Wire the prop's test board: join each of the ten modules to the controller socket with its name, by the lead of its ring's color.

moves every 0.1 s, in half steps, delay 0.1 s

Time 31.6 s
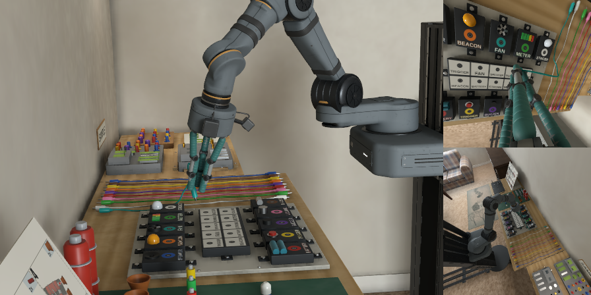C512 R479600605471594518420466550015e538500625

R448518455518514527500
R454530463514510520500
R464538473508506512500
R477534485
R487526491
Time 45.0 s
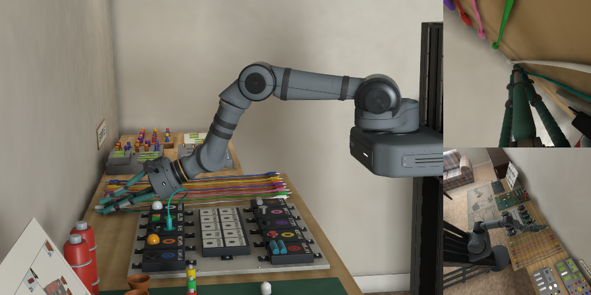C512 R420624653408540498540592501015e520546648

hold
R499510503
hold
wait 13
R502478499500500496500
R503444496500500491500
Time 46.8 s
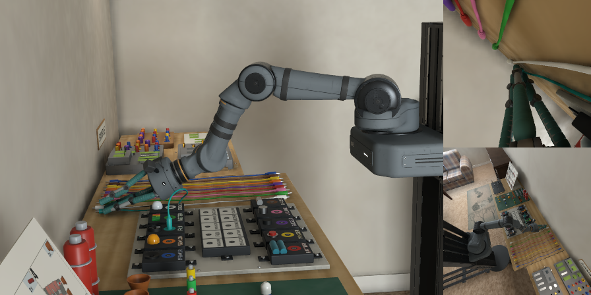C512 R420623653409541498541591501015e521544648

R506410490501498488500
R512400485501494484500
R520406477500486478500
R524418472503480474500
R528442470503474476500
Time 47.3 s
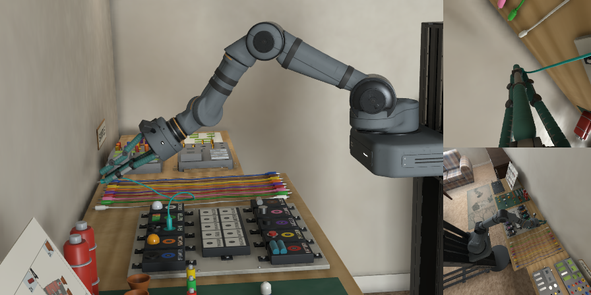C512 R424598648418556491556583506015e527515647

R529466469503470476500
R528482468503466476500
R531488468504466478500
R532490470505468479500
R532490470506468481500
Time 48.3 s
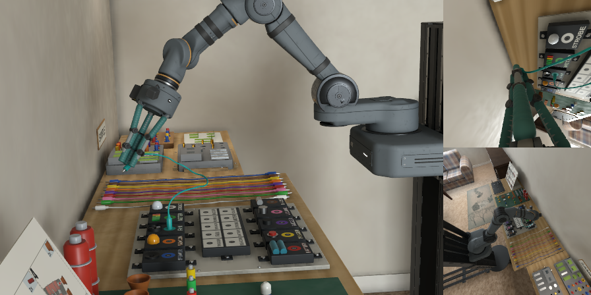C512 R441588630459584465564554554015e524500658

R530490467514468484500
R532492466517470485500
R531494468518470486500
R530494467518468486500
R532496466516468487500
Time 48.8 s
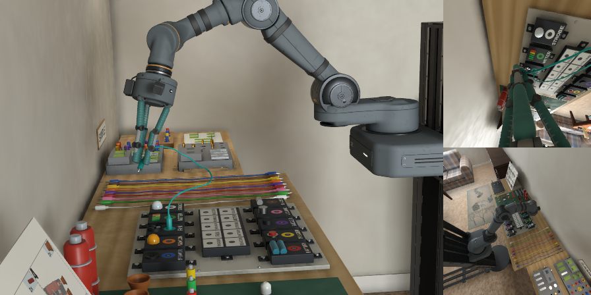C512 R449586621481594470550535579015e520504652

R532500466517470489500
R532500466520470490500
R532500466521468492500
R531502464520468495500
R534504465520468495500
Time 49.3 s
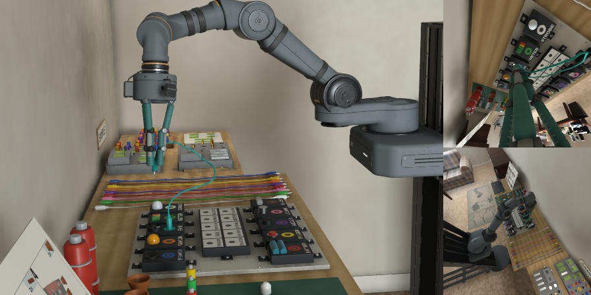C512 R458586612495599485526516595015e518510641

R534506465521468494500
R534508465521470496500
R534510465521470498500
R536508468522470500500
R535506467521468501500
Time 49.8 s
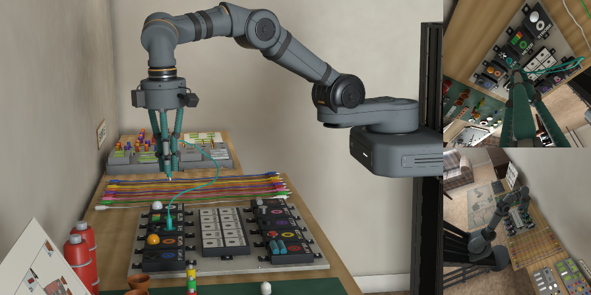C512 R468588602500600504497496600015e520514627

R535508467521468501500
R535508467521470503500
R535508467521470505500
R535508467521468505500
R534510469522468507500
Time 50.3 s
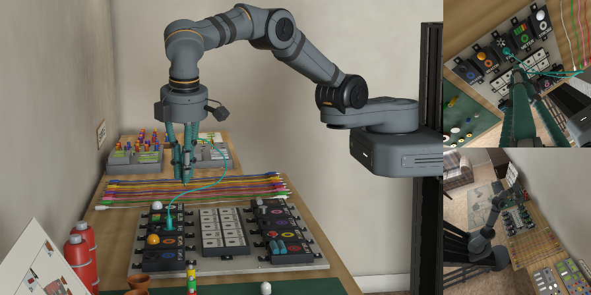C512 R477590593492597523468476591015e528513613

R536512468520470508500
R536532466515474508500
R536558466513478507500
R527568473509484504500
R518564482
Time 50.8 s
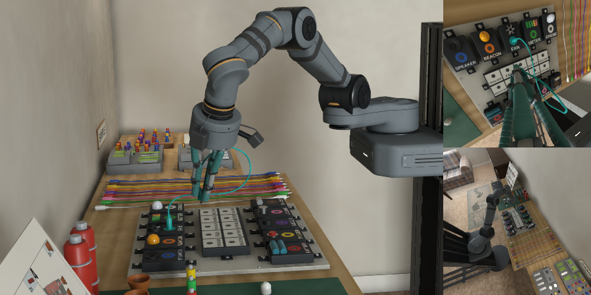C512 R487601584479592534450460577015e537515603

R511548490
R506532495
R504516495
hold
hold
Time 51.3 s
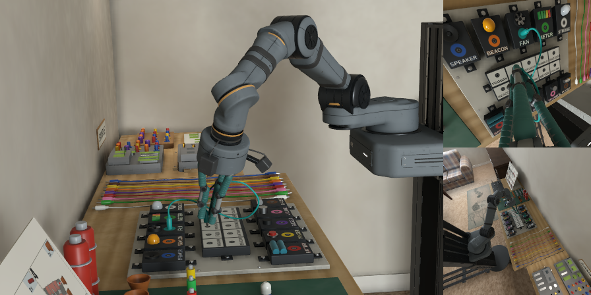C512 R488609582479592534450460577015e537518600

hold
hold
hold
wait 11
R504504498498500510500
R507508496498500519500
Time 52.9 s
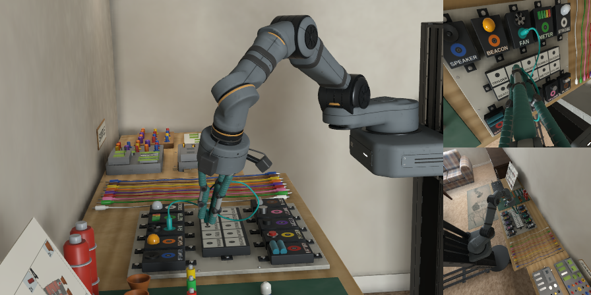C512 R488609582478592533451460577015e537517601

R505514497500500513500
R502522499
R497522499
R500514500
R502508499
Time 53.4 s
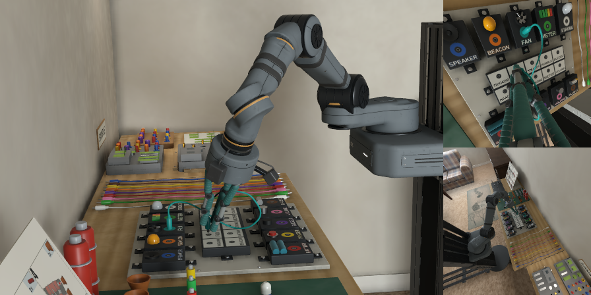C512 R489614582471590533454457577015e539518599

R500508500
R501510502
R501510502
hold
hold
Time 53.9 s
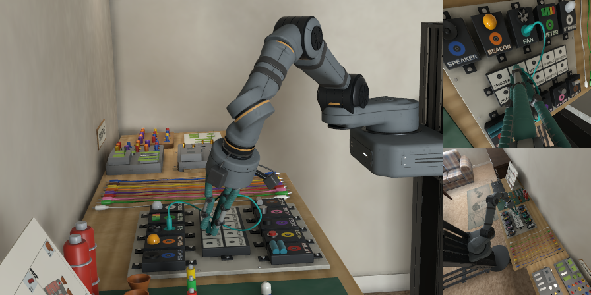C512 R490615582471590533454457577015e539518599

hold
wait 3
R499506503489498492500
R499504503478498484500
R500502504472498481500
R499502503476498483500
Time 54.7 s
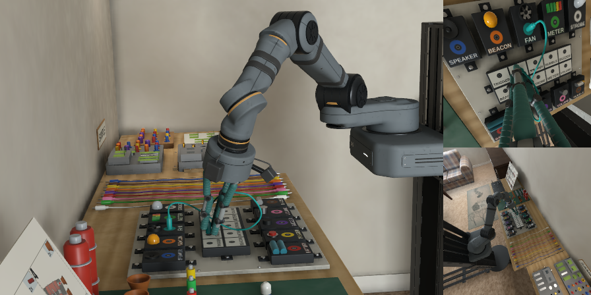C512 R489615582478596520450472582015e536514607

hold
R501506497502500499500
R501510497
R501516497
R500520500500500500500
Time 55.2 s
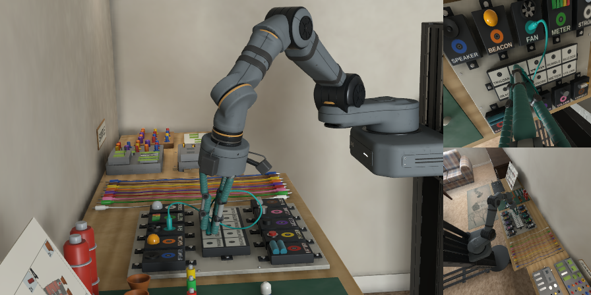C512 R489616582481597516449476582015e535513609

R500522500
hold
hold
hold
hold
hold
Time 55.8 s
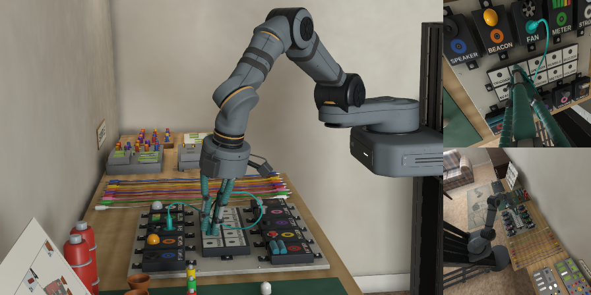C512 R489616582480596517449475582015e535514608

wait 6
R500508500
R500500500
R501498502
hold
hold
hold
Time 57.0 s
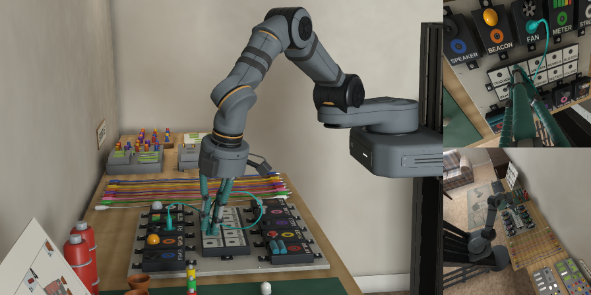C512 R489616582481597516449476582015e535513609

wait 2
R500498500500500500510
R500498500500500500508
hold
R500500500
hold
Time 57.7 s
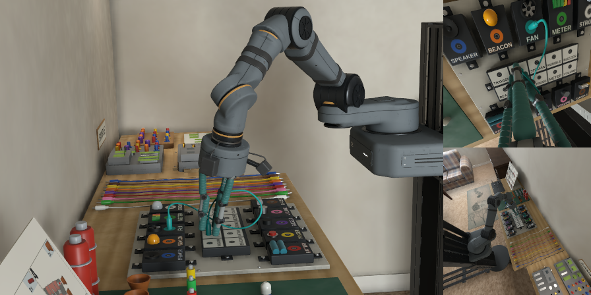C512 R489616582481597516449476582023e535513609

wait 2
R504476495505500493500
R509448491509500487500
R518424491504498489500
R524412499497496495500
R526414520489490492500
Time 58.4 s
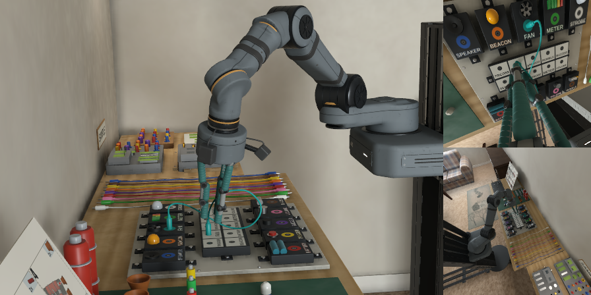C512 R492603581487597519446477581023e538508611

R528430542485482488500
R524458560482478482500
R521482568481478480500
R518496571480476479500
R520500571480476479500
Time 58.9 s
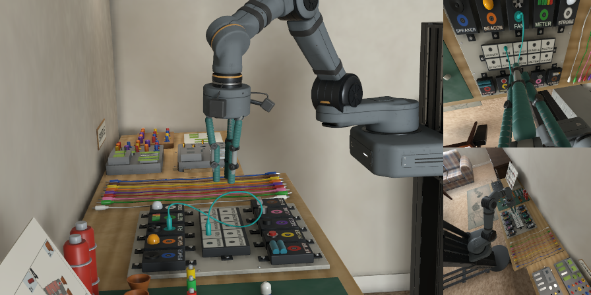C512 R499590595498600502430497572023e541496634

R518500571482476478500
R518500571483476475500
R518504571485476474500
R518506571486476476500
R517508570486476476500
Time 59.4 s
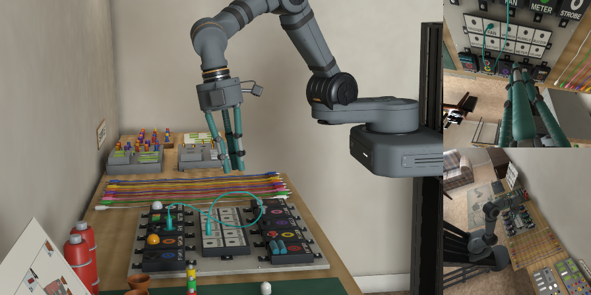C512 R504590614520597487418524552023e535495652

R517508570487476475500
R516510571489476474500
R516512571491476473500
R517516568491476473500
R517518568493474472500
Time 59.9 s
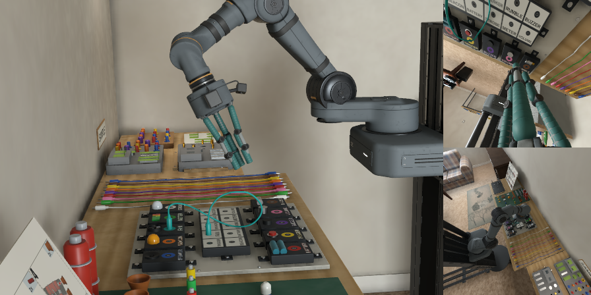C512 R509593634546587484418549529023e523503662

R515518569494474474500
R515520569495476473500
R517522570497476472500
R517522568497476472500
R517524565500476473500
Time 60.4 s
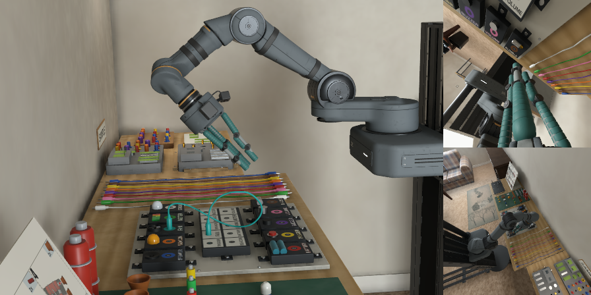C512 R513598653570571493429570507023e510517667

R517530561500476473500
R521546550501480470500
R522562538502486470500
R521564523503492474500
R518558509502496481500
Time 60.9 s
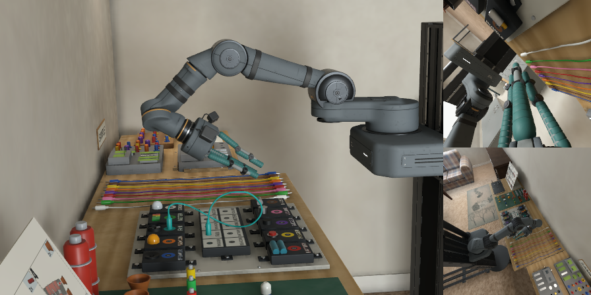C512 R519611667587549506451587497023e500540667

R513544503501498488500
R507528501501500493500
R503514501501500497500
hold
hold
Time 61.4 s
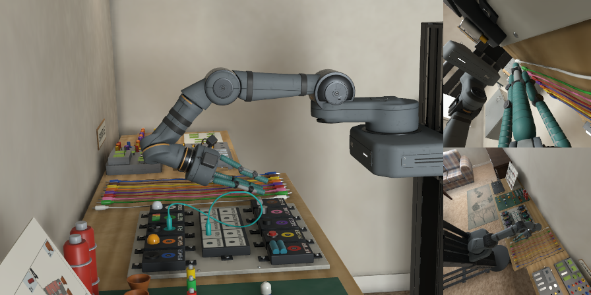C512 R521619668591540507460592497023e498551666

hold
hold
R519502502
R538504503
R545506504500498500500
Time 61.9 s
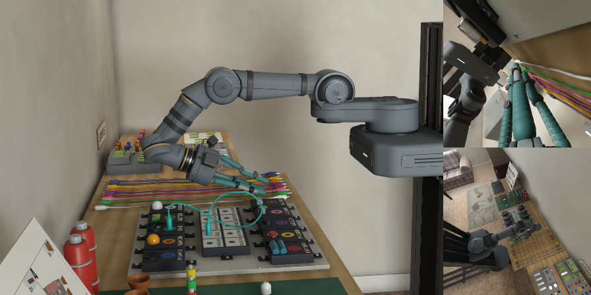C512 R524620668591541508460591497023e498547667

R542510503
R528516502
R512518501
R503514501
R500510500500500500477
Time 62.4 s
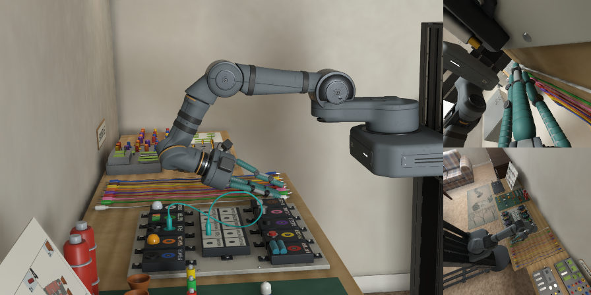C512 R532623669591540508460591497023e499546667

R500508500
R500506500
hold
R499506503
hold
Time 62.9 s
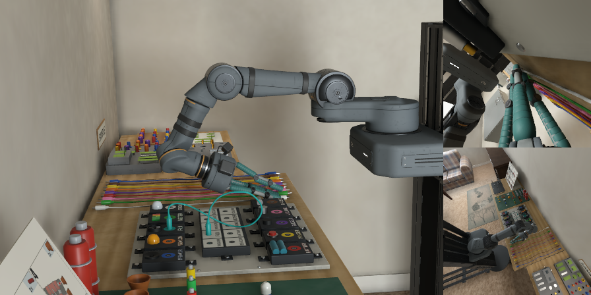C512 R532625668591540508460592497015e499548667

hold
hold
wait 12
R498476501500500504500
R495446498499500507500
R490418494499502512500
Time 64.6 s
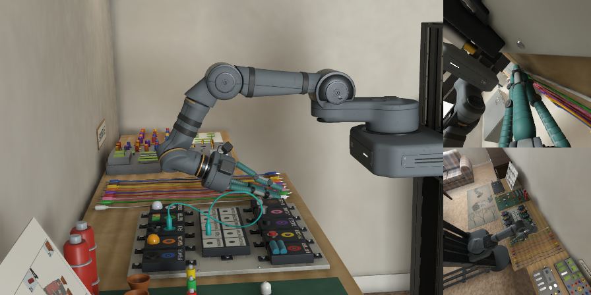C512 R531621668590542508458591497015e500540667

R485408492498502514500
R478408489498506519500
R469416484498510523500
R464434482500514527500
R461452480501518529500e544446520
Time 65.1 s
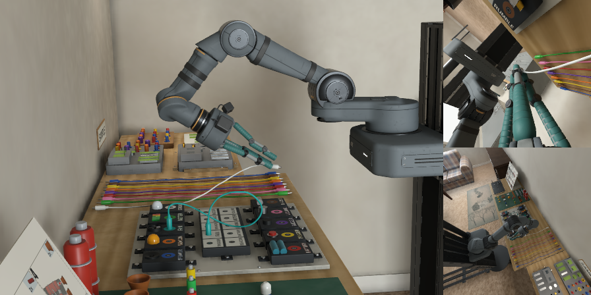C512 R525597665580560502440580498015e512514670

R458468479501518529500
R456478480501518529500
R458482479501520529500
R458482479504520529500
R458484479505520531500
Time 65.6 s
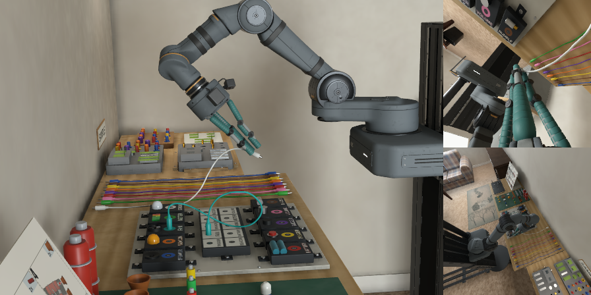C512 R513590660560580491421560512015e523503673

R457486477506520530500
R458488479508518529500
R458492479508518529500
R457494477508518529500
R455496478510518529500
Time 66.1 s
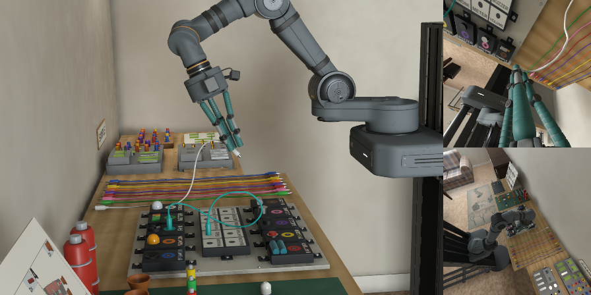C512 R502586654533594489412535531015e533496671

R455500478512518528500
R457502477514520527500
R455504478514520529500
R455506478514518529500
R456508480516518528500
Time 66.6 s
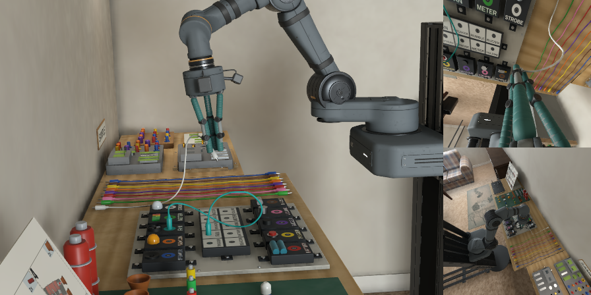C512 R489587647506600497414506550015e538492664

R455510478517520525500
R454510476517520525500
R455512478520518526500
R455516478520518526500
R452522475519518524500
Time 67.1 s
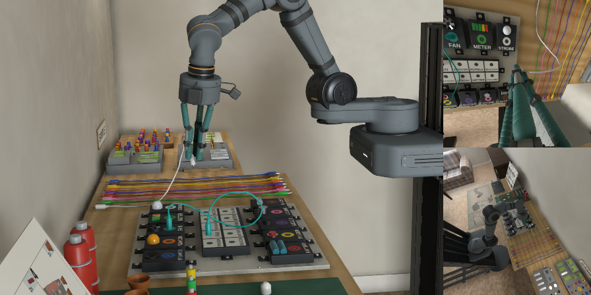C512 R477590641483597515426477563015e537494652

R452544477516516519500
R456564480514512515500
R466568486509506509500
R480558492
R490542498
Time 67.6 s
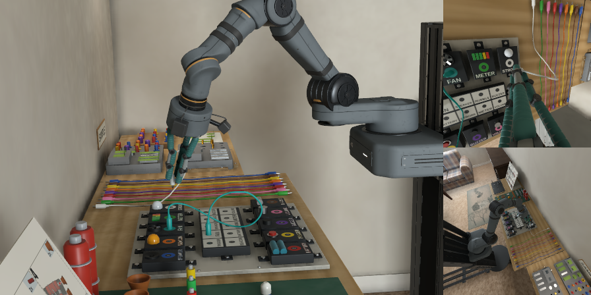C512 R466604635473592529437460567015e527504639

R494528501
R497514499
hold
R501500502
hold
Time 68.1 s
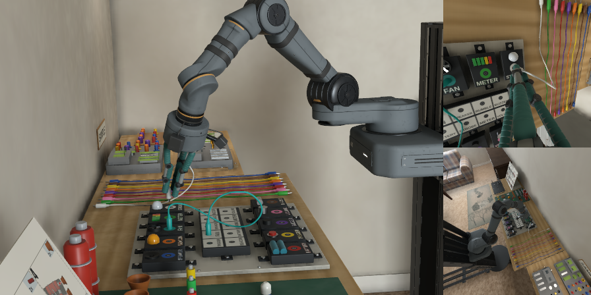C512 R465609635473592529437461567015e525506638

hold
hold
R500500500
hold
hold
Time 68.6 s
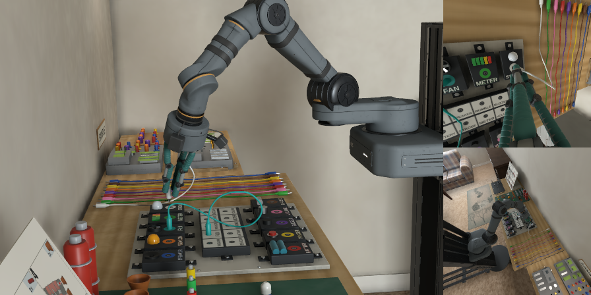C512 R465609635473592529437461567015e525506638

hold
hold
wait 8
R503510496501500502500
R504518495502500504500
R503516496
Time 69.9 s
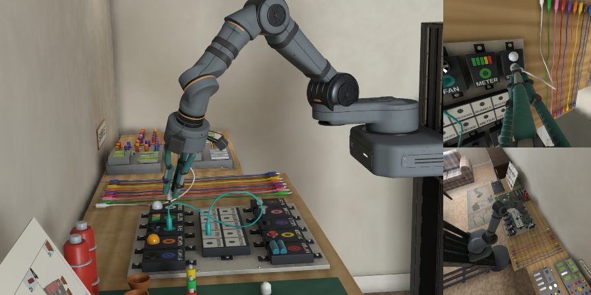C512 R465611635472591530438459567015e525507637

R501510497
R501508502
R501508502
R500510500
R500512500
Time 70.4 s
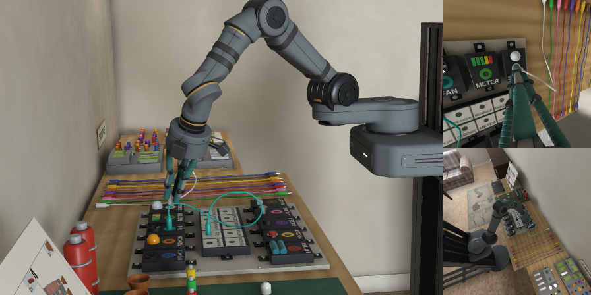C512 R465613635471591530438459566015e524508636

hold
hold
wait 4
R499514503
R499520503
R498522501
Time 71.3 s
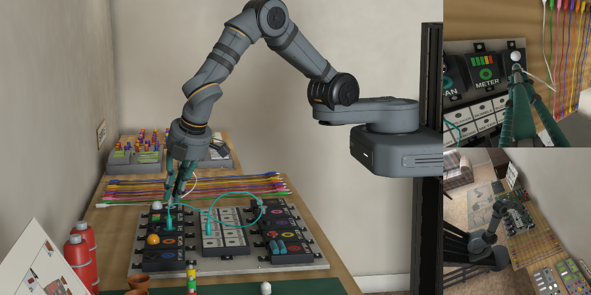C512 R465614635471591530438458566015e524508636

R498526501
hold
hold
hold
hold
